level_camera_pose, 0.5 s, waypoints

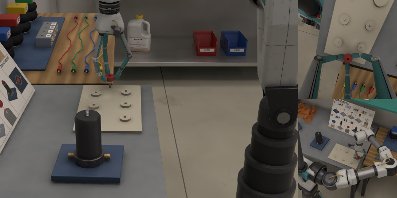R -107 558 1258, -1 100 1, -99 -1 17, 26, tips 0 -18 199, 18 11 199, -16 10 199. Base. Camera 606, 1 45 89, 100 -2 0
R473639565499600501401499517026t500500500i500500500m500500500 B500500500

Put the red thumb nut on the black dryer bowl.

R469620516500600500407500463010t500515495i481489493m517489493
